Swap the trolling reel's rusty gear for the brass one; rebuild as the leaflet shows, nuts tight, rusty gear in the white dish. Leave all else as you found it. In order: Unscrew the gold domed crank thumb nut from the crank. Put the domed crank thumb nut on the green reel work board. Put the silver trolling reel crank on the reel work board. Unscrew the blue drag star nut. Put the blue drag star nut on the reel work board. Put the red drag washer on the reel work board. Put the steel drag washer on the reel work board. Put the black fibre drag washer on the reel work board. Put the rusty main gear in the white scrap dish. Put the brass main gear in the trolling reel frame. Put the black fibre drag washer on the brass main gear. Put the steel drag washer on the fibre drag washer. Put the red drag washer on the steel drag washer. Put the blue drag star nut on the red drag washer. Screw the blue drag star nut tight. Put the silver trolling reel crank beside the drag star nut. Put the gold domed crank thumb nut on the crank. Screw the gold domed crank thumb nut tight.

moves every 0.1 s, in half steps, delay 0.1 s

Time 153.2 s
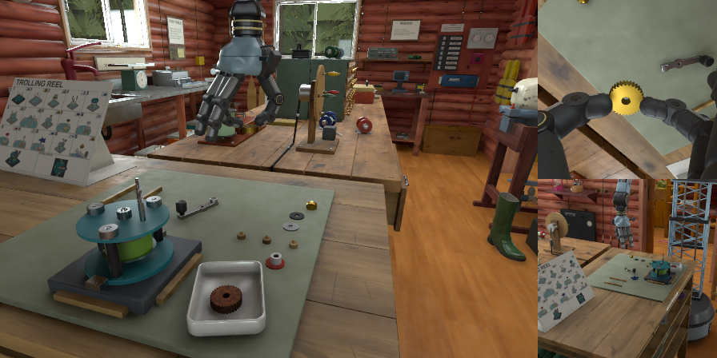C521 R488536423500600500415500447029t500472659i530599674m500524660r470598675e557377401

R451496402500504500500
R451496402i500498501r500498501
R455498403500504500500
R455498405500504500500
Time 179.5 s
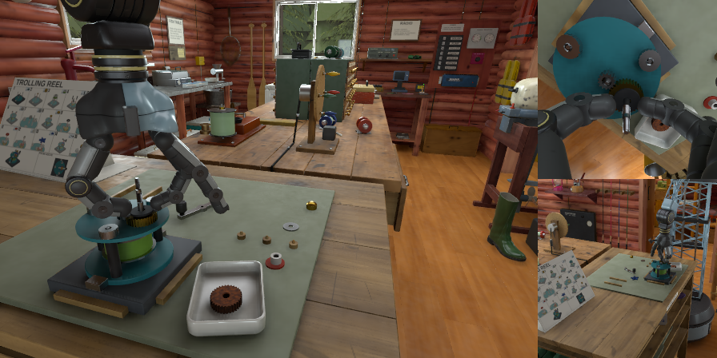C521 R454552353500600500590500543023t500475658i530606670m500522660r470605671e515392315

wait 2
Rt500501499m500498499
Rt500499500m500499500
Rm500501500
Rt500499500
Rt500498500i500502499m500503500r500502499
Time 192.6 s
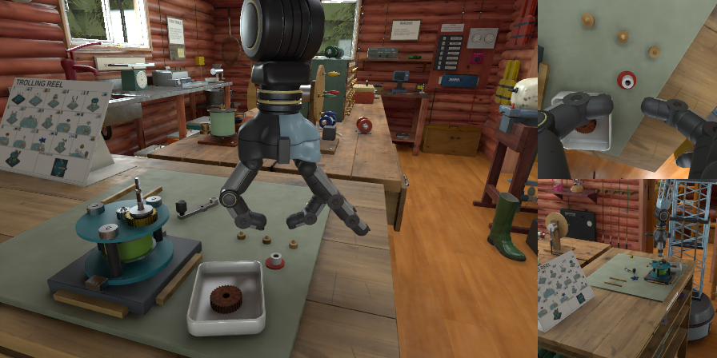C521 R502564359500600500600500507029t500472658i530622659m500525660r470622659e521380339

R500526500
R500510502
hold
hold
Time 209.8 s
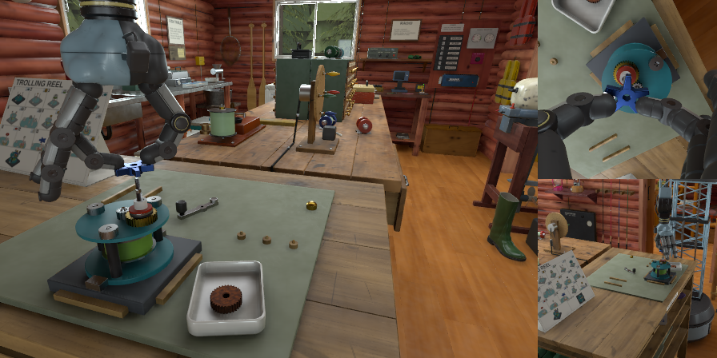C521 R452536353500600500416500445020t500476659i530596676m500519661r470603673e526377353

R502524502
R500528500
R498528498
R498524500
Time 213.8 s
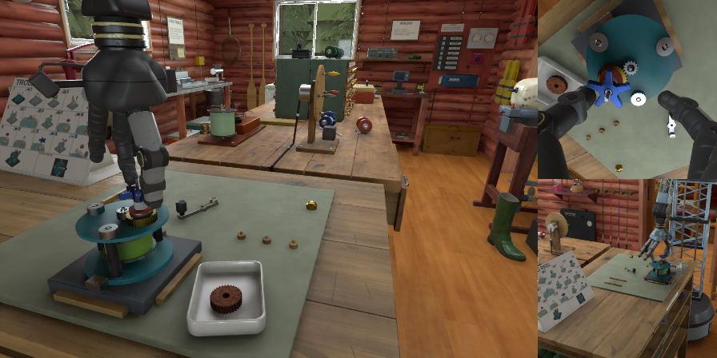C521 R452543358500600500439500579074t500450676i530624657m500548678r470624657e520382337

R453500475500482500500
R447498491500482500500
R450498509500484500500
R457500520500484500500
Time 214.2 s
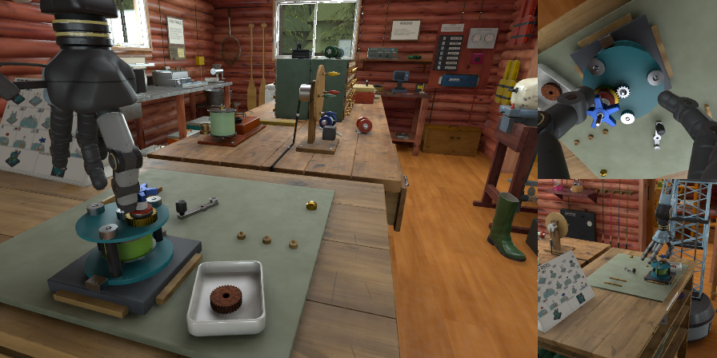C521 R442543354500600500429500571075t500449676i530624657m500548678r470624657e518387335

R468500530500484500500
R481502538500482502500
R496500542500482502500
R511500540500484500500t500502501
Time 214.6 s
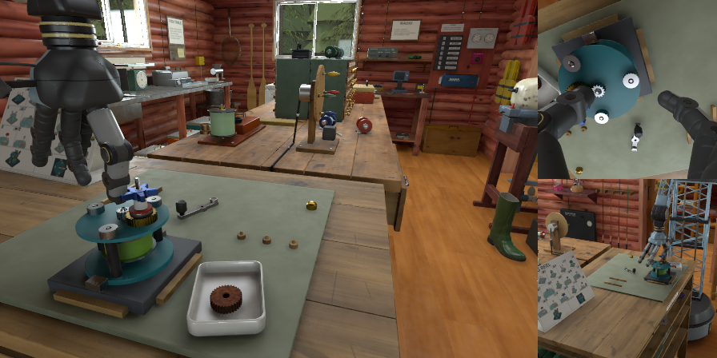C521 R436543361500600500421500561076t500448676i530624657m500548678r470624657e518394339

R524500530500484500500
R536500519500482500500t500502500e512474530
R542500504500482500500
R544500492500482500500
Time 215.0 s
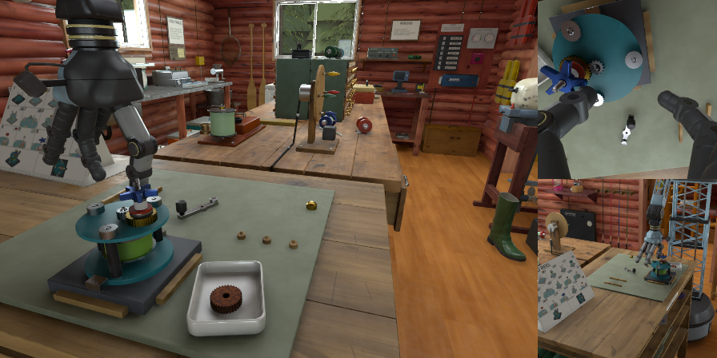C521 R442543366500600500414500551073t500452676i530624657m500548678r470624657e519392345

R538500473500482500500t500498500
R532500460500482500500
R519500452500482500500t500497500
R507500449500484500500t500496500
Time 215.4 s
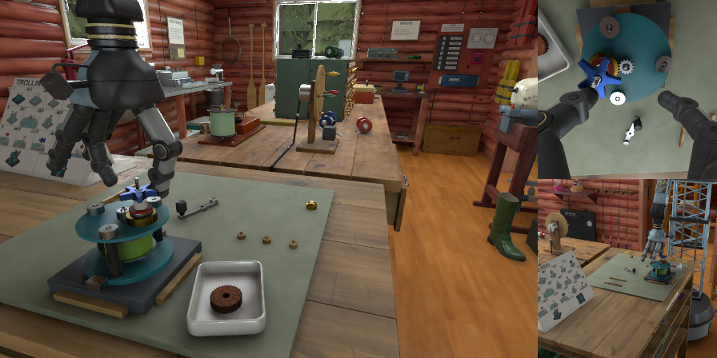C521 R449543360500600500408500539072t500452676i530624657m500548678r470624657e521385345

R491500448500484498500
R477500450500482498500
R463500459500482500500t500497500
R458500472500484500500
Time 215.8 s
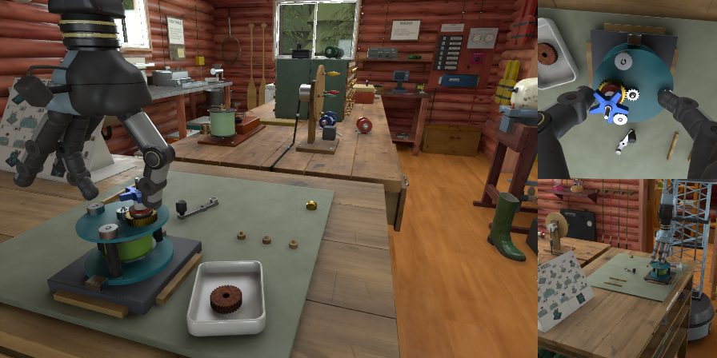C521 R447544350500600500404500526076t500449676i530624657m500548678r470624657e520385340

R453500489500484500500t500500501
R453500502500484500500
R459500517500484502500t500503500
R470500528500482502500t500504500
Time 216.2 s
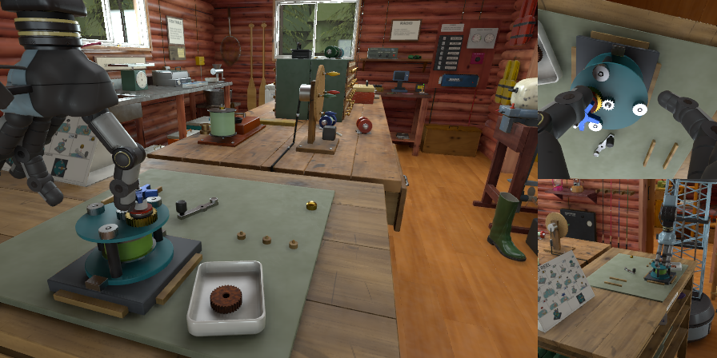C521 R437544348501600500401501514079t500446676i530624657m500548678r470624657e518391338

R483500538500482500500t500505500
R496500540500482500500t500505500
R513500536500482500500
R528500530500482500500t500502499
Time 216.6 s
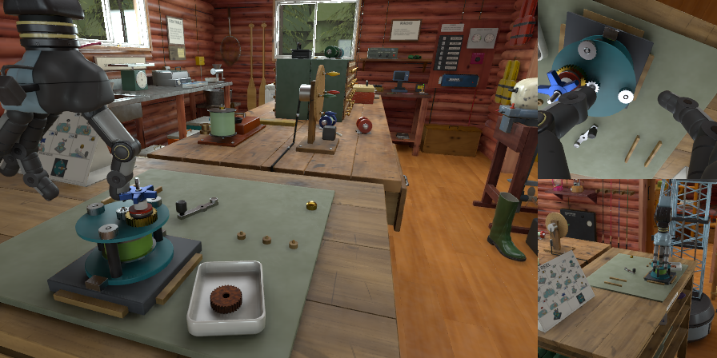C521 R434544354501600500400501503074t500450676i530624657m500548678r470624657e518396342

R539500522500484502500t500500499
R543500508500484502500
R548500493500482500500t500497500
R544500476500482498500t500496500
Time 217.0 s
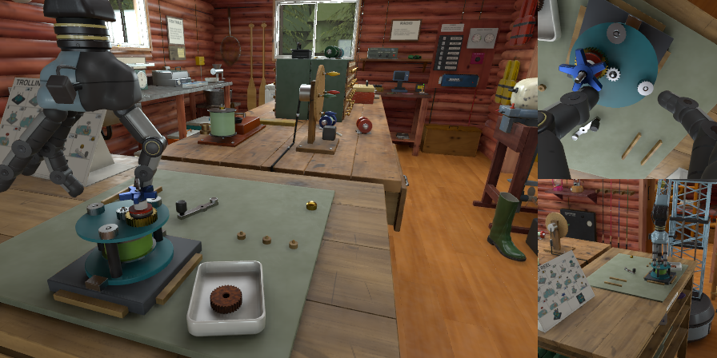C521 R441544359500600500400500491071t500453675i530624657m500548678r470624657e520391348

R538500461500482498500
R527500453500482500500t500496500
R513500447500484500500
R500500445498484498500t500497501
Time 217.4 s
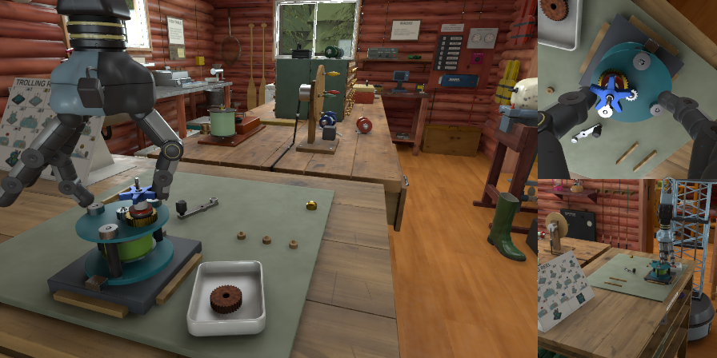C521 R449544351500600500403500475074t500450675i530624657m500548678r470624657e521384346

R483500449498484498500
R475500460500484500500
R481500477
R493500491500496500500t500502500
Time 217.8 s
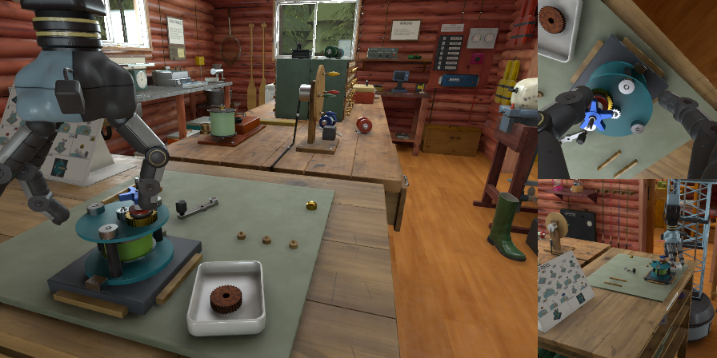C521 R447544342500600500406500465078t500447676i530624657m500548678r470624657e520385341

Rt500503500
hold
R496500499t500504499
R480500495500494500500
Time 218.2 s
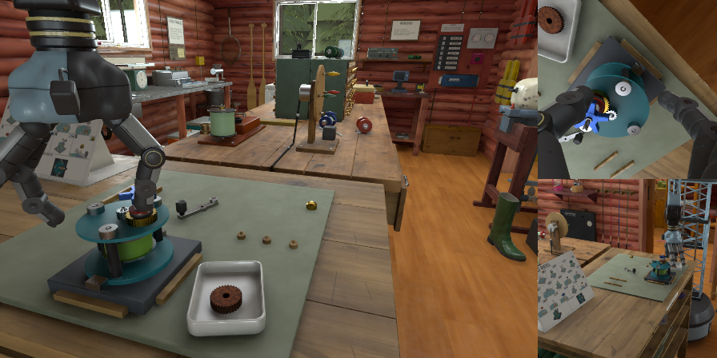C521 R446544341500600500407500463077t500447676i530624657m500548678r470624657e520386340

R465500493500486500500t500504499
R460500500500482500500t500504500
R462498513500482500500
R474500527500484500500
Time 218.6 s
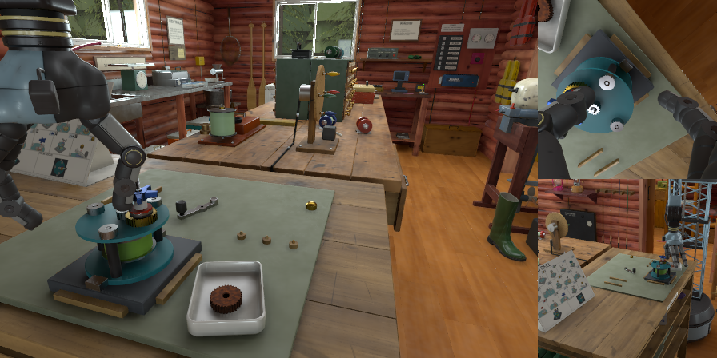C521 R439544340501600500411501454075t500450676i530624657m500548678r470624657e519390340

R483500536500484502500
R500502540500482502500
R515500540500482500500
R530500532500482500500t500499500
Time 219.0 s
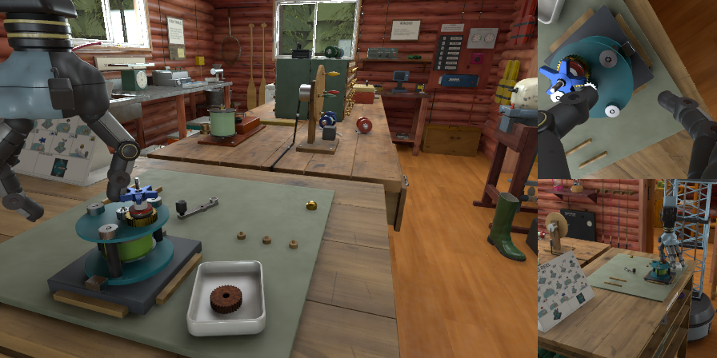C521 R436544347500600500417500444072t500453676i530624657m500548678r470624657e519394345

R539500526500482500500t500498500
R549500511500482500500t500497500
R553500497500482500500
R549500481500484500500t500496500
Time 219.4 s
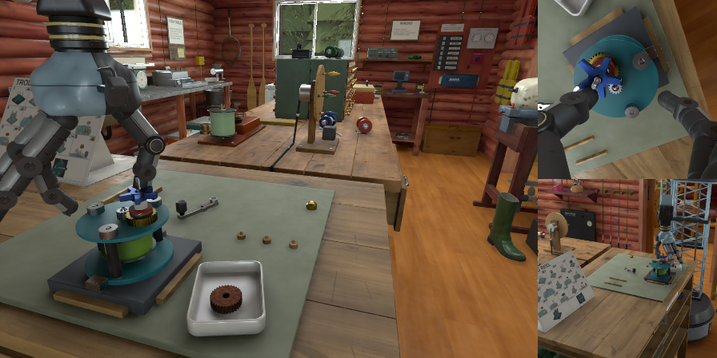C521 R445544351500600500426500433072t500452676i530624657m500548678r470624657e522389350

R543500468500484500500t500496500
R532500456500482498500t500496500
R521500450500482498500
R505498448500484500500
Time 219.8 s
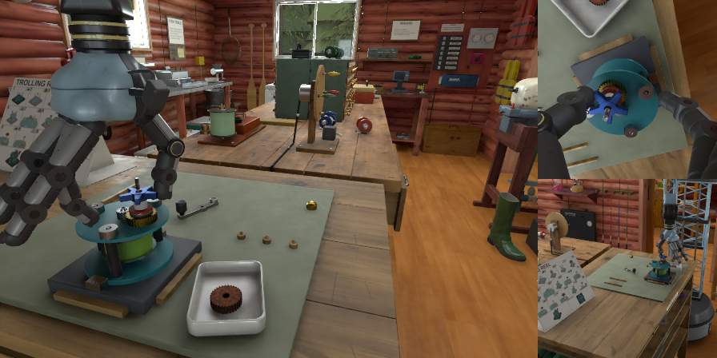C521 R453544344500600500435500424076t500448676i530624657m500548678r470624657e523383349

R493500451500484500500
R478500458500484500500t500501500
R468500471500484498500t500502500
R462500487500482498500t500503500
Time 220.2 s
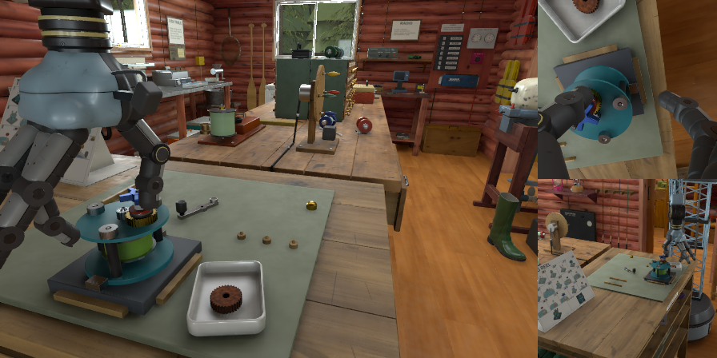C521 R451544335500600500445500417078t500446676i530624657m500548678r470624657e521383344

R460500500500482500500t500504500
R466500515500482502500t500505500
R472500528500482502500
R487500538500484500500
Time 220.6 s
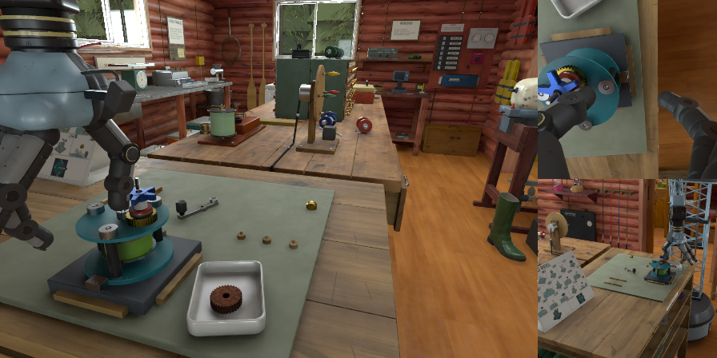C521 R443544336500600500457501410074t500451676i530624657m500548678r470624657e520389344

R500502544500484500500
R514500542498482500500
R529500540498482500500t500498501
R542500528500482500500
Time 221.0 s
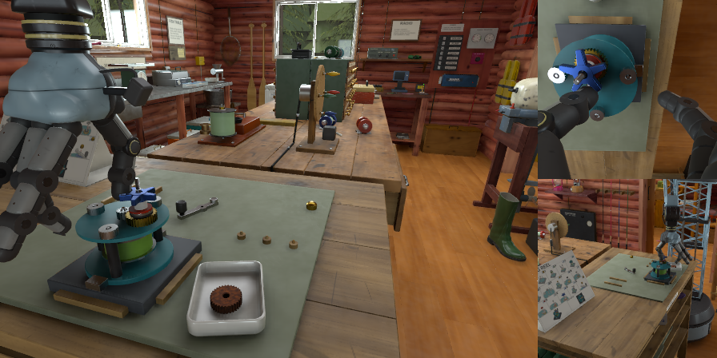C521 R444544344501600500468500405072t500453676i530624657m500548678r470624657e522391351

R546500519500484500500t500497501e518472529
R532496515500490500500t500497500e513482524
R513494524t500497500
R505492525t500497500
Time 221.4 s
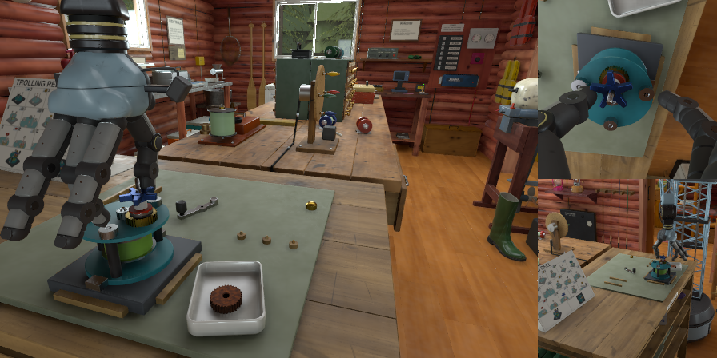C521 R451544348500600500478500403073t500451676i530624657m500548678r470624657e525386357

R507494521t500499500
R507496511
R503498505t500501499
R500500500
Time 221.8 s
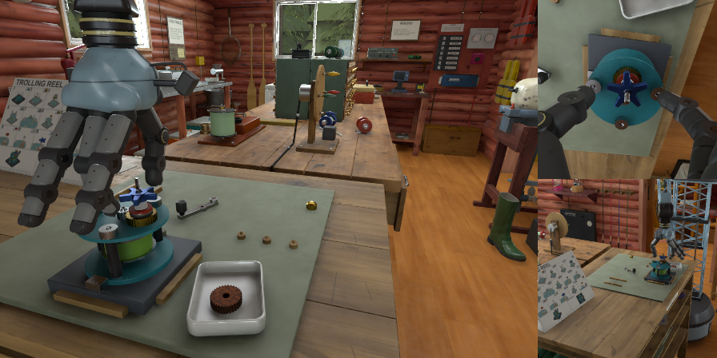C521 R452543352500600500477500403075t500449676i530624657m500548678r470624657e526385360

Rt500503498m500497496
Rt500506493m500493491
Rt500509489m500491487
Rt500510485m500490486
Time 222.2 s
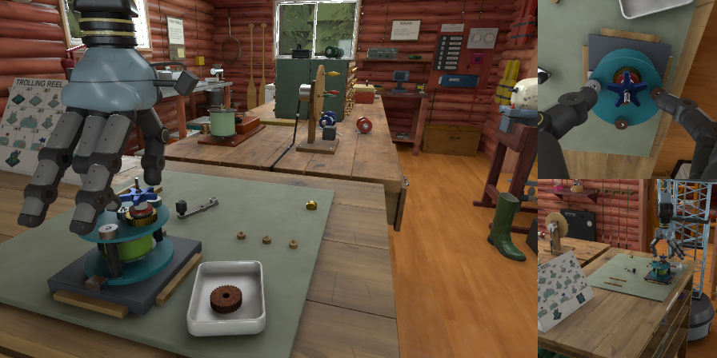C521 R452543352500600500477500403068t500452674i530624657m500544674r470624657e526385360

Rt500510487m500490490
Rt500508492m500490495
Rm500497499
Rt500504499m500496500
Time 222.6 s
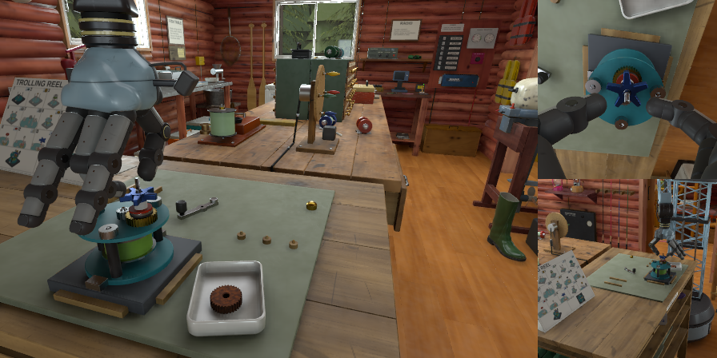C521 R452543352500600500477500403042t500465659i530624657m500531660r470624657e526385360

Rt500503501m500497500
Rt500494505m500497499
Rt500502500i500497503m500492497r500496504
Rt500502500i500500499m500499500r500501500
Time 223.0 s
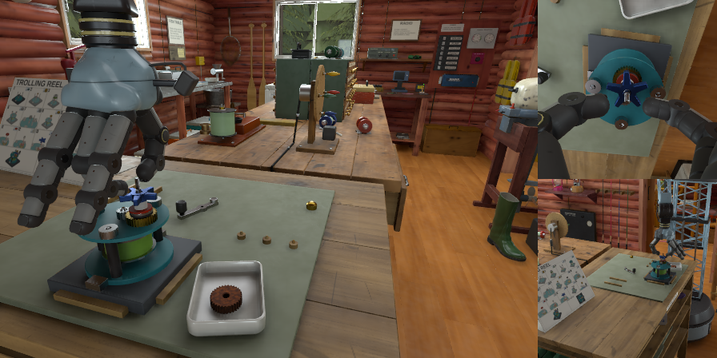C521 R452543352500600500477500403036t500467659i530624657m500527660r470624657e526385360

Rt500507497i500498501m500495498r500497503
Rt500503500i500502498m500503502r500501499
hold
Rr500502498
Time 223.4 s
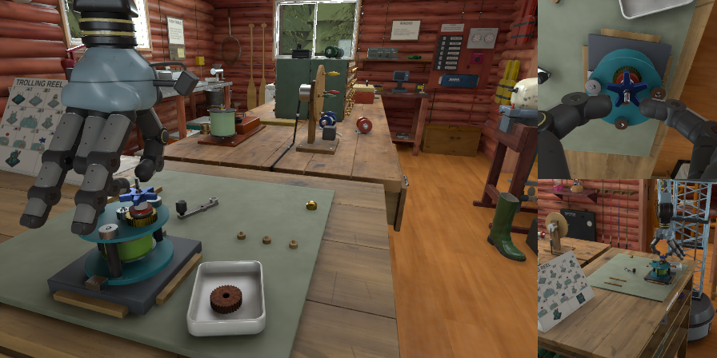C521 R452543352500600500477500403029t500471658i530624657m500524659r470623659e526385360

hold
R500502500500496500500r500503497
R500504498500488500500
R500512498500486500500
R500520498500490500500
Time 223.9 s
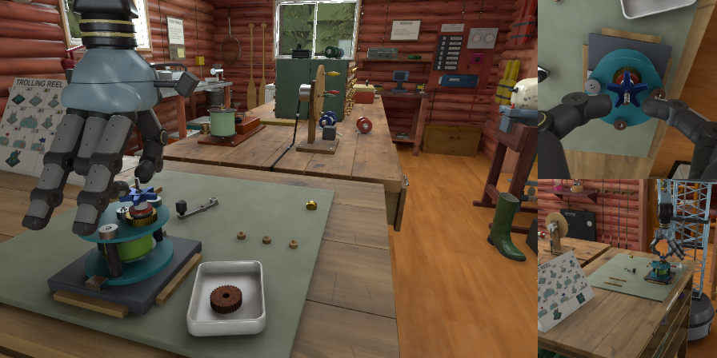C521 R452543352500600500481500402031t500471658i530625657m500526660r470622659e526386360

R500524500
R498518500500498500500
R500512500t500504500m500496500r500502498
Rt500506500m500495500
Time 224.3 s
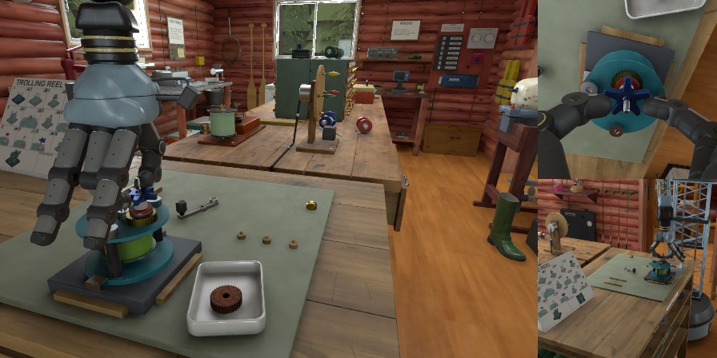C521 R452548352501600500486500401031t500471658i530625657m500526660r470622659e525389361

Rm500495500
Rm500495500r500503497
Rt500503500m500495500
Rt500500498i500499501m500497498
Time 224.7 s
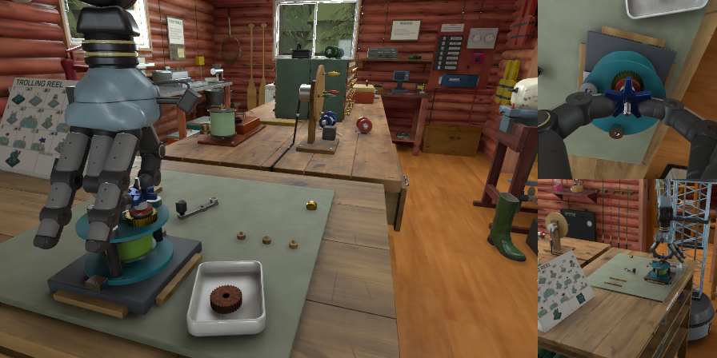C521 R452548352501600500486500401023t500475659i530625657m500522661r470621660e525390361

Rt500504496i500494505m500492495r500501499
Rt500508495i500493506m500487492r500497503
R502500500500516500500t500509495i500492506m500486492r500493505
R502498502500546502500t500510496i500492506m500486494r500492506
R501498504500566502500i500492506r500492506
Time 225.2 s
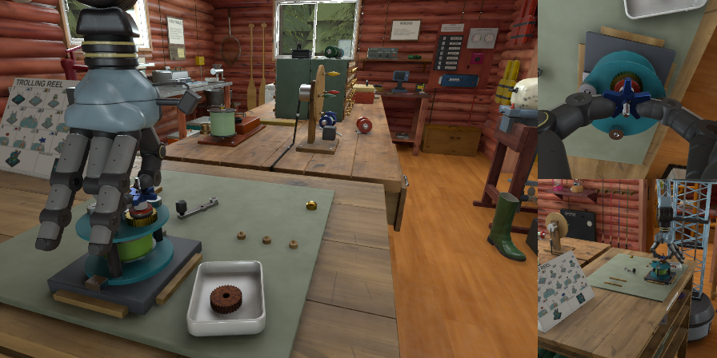C521 R452549352501600500482500402020t500475657i530618662m500519659r470617664e525390360

R501498504500572500500i500492505r500492505
R504498503500574500500t500510496i500492505m500486493r500493504
R504498503500574500500i500492505m500485493r500496502
R504498503500574500500i500492505r500494503
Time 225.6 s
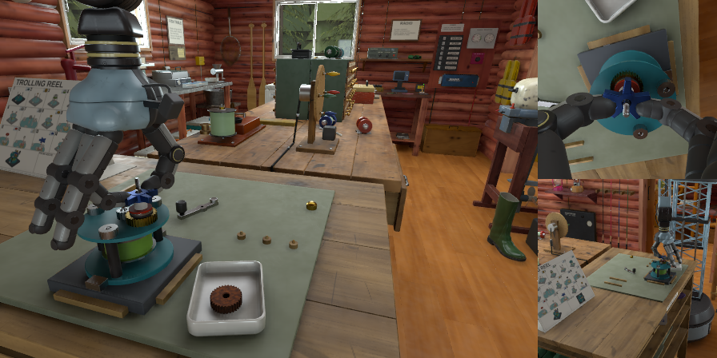C521 R452549353500600499437500423019t500476657i530608669m500519659r470606671e523388355

R504498503502572500500i500492505r500493504
R504500501502572500500i500492504
R506500501500574500500t500510496r500495502
R506500501500574500500
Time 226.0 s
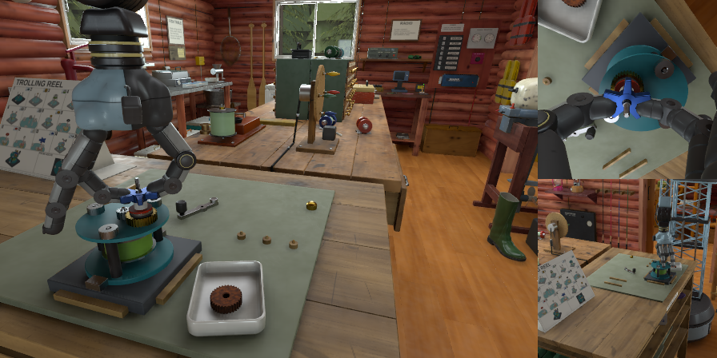C521 R453549354500600500406500466019t500476658i530599675m500519660r470600674e522386348

R506500499500572500500i500497501r500497501
R504500499500572500500
R504500499500574500500
R505500497500574500500
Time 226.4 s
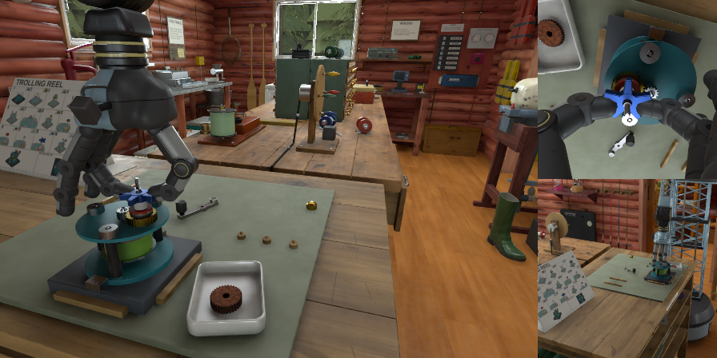C521 R454549354500600499402500519019t500477658i530595676m500519660r470596676e520385342

R505500497502572500500
R505500497502556500500
R502500498500528500500
hold
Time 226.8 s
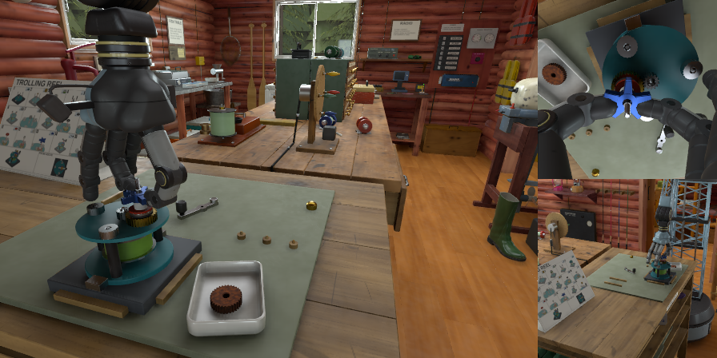C521 R455548354500600500423500564019t500477658i530594676m500519660r470596676e519384336

hold
R502500498500528500500
R505500497500556500500
R505500495500568500500
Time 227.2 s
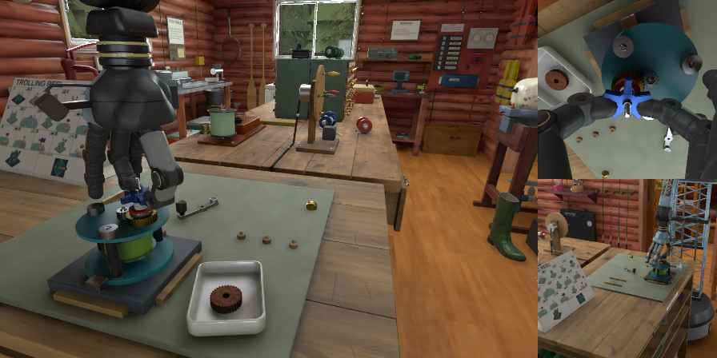C521 R455548354500600499430500572019t500477658i530594676m500519660r470596676e519384335

R505500495500568500500
R503500494500568500500
R503500494500564500500m500483492r500499501
R503500496500542500500
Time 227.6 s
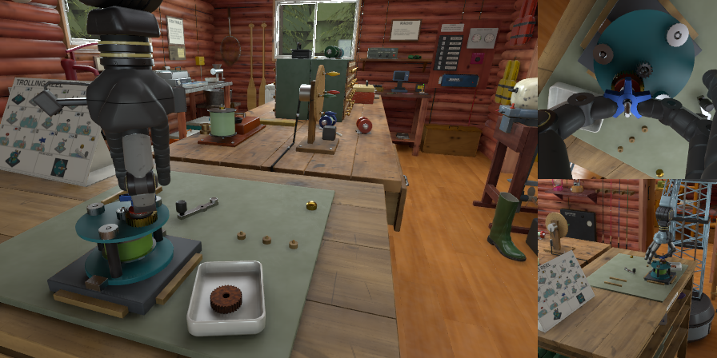C521 R456548353499600499466500594019t500477658i530594676m500519660r470596676e518385328

hold
hold
R503500496500528498500
R503500494500552498500
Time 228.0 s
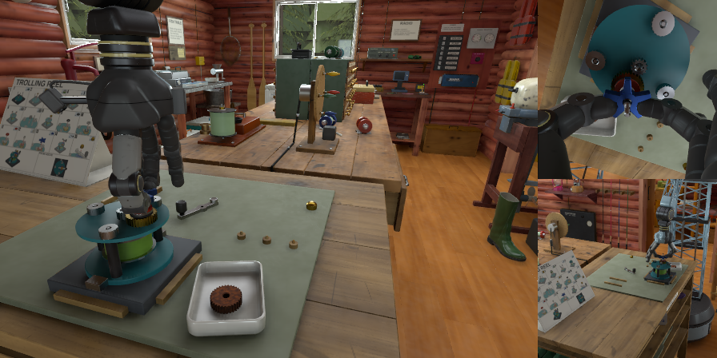C521 R456548353499600500489500599019t500477658i530594676m500519660r470595677e517385325

R503500494500564500500
R503500494500560500500
R503500496500540500500
hold
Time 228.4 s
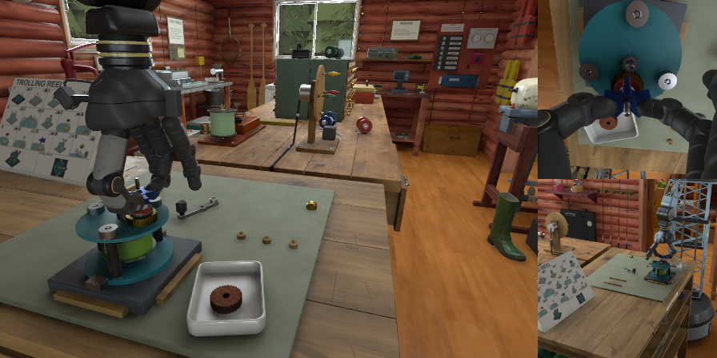C521 R456548352500600500523500597019t500477658i530594676m500520660r470595677e517386320

hold
R503502496500528500500
R501502494500554500500
R501500492500564500500
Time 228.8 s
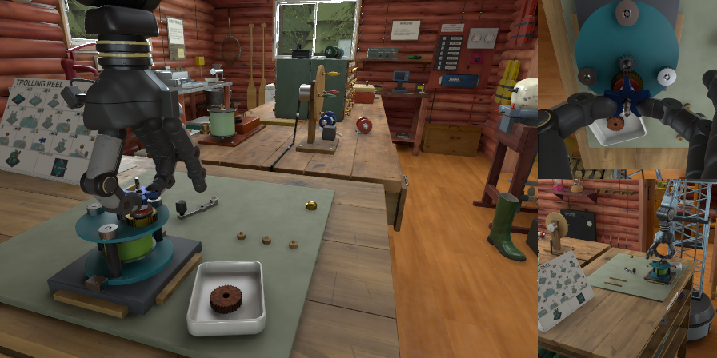C521 R456548352500600500539500592019t500477658i530594676m500520660r470595677e516386318

R501502494500562500500
R501502494500542500500
hold
hold
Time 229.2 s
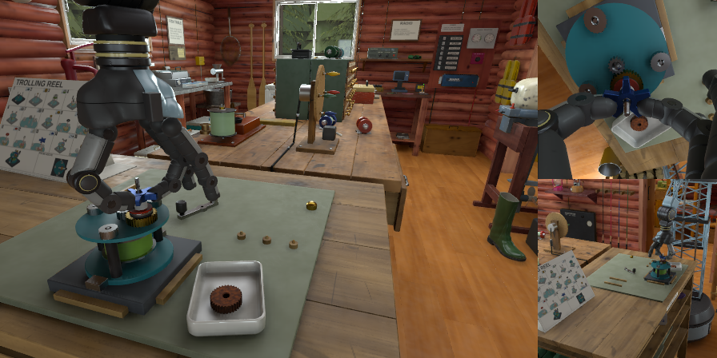C521 R455548352499600500570500572020t500477658i530594676m500520661r470595677e516388312

Rt500507497m500486494
Rt500502499m500495498
Rt500499500m500499500
Rm500500501
R502502498t500499500m500500499
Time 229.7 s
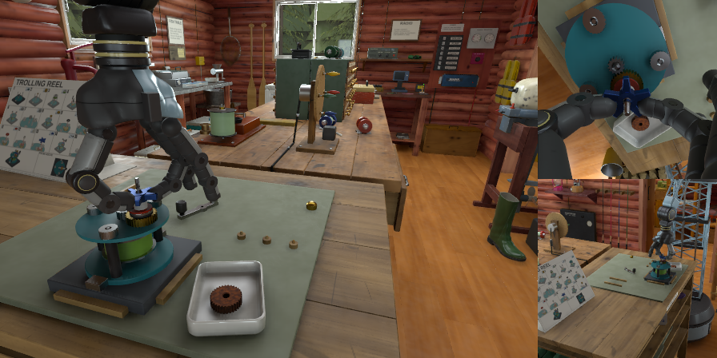C521 R455548351499600500570500571022t500476658i530594676m500521661r470595677e516388312

Rt500499500m500501500
Rt500497500m500502500
Rt500493500i500510495m500506499r500510495
Rt500492500i500517491m500506499r500517491
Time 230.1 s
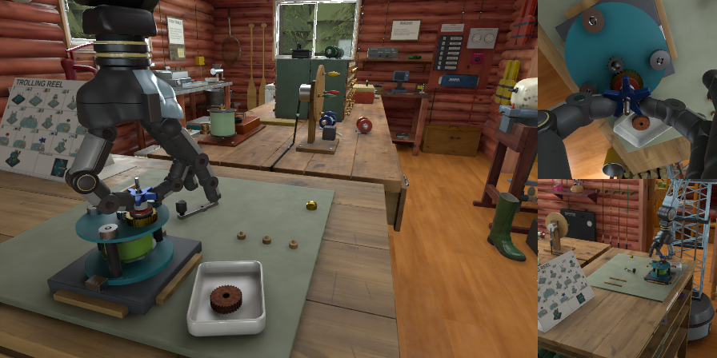C521 R456548351500600500571500570025t500475658i530594676m500523661r470595677e516388312

Rt500492500i500517491m500505499r500521487
Ri500516489m500502500r500517488
Rt500501500i500514489m500499500r500510492
R500498500t500503500i500511491m500498500r500509493
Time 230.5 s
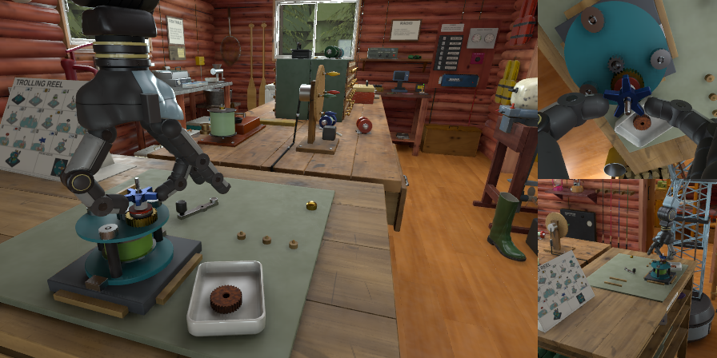C521 R456549351500600500572500570038t500467658i530613667m500529660r470615666e516388312

R500486500r500508493
R500472500i500504497r500505496
R502452500t500502500i500501499m500497499
R502438502500498500500t500504499i500496504m500494498r500497502
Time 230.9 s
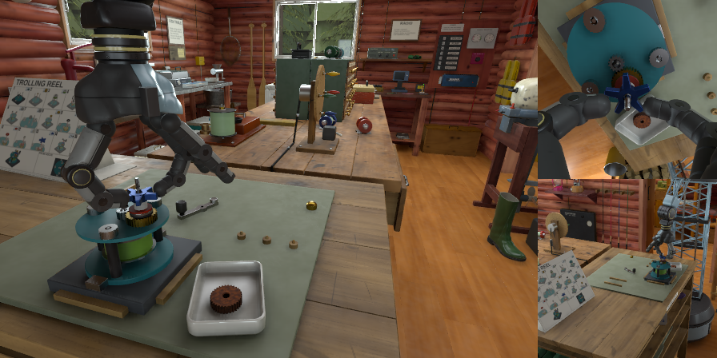C521 R455546351500600500572500570034t500470658i530624658m500527660r470624658e516386311

R501438506500486500500t500506498i500493506m500490496r500493506
R502452512500470498500t500502500i500502499m500499501r500503497
R501474520500452498500t500503501m500498502
R503492525500438498500t500502501m500498502
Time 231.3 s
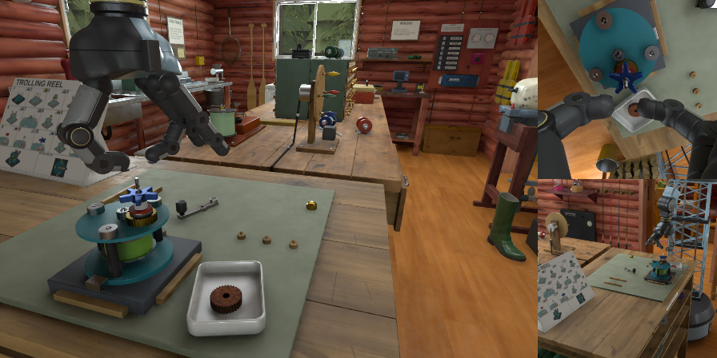C521 R456534352499600500564500577023t500474657i530620661m500520657r470617663e519376312

R502500527500432500500t500504501m500497501
R502502527498432500500t500505500
R502502527498434500500t500502499i500499501m500497499r500503497
R502502527500434500500t500501500i500500499m500499500r500504496
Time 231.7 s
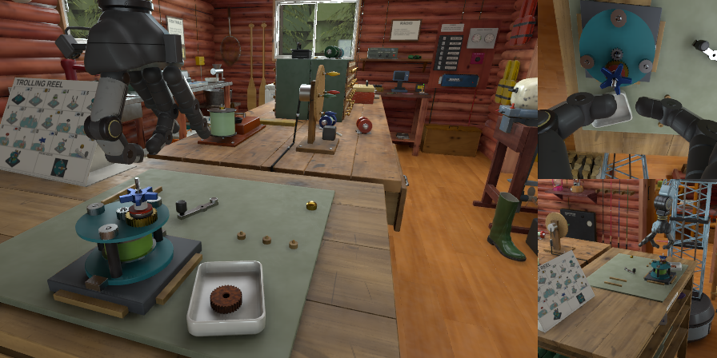C521 R456533357500600500527500596020t500476658i530625657m500519660r470620661e520374322

R503502525500434500500i500499500m500499500
R503502525500434500500t500502499i500497502m500496498r500503497
R502500527500434500500t500501500i500501499m500501500r500505496
R502500527500434500500
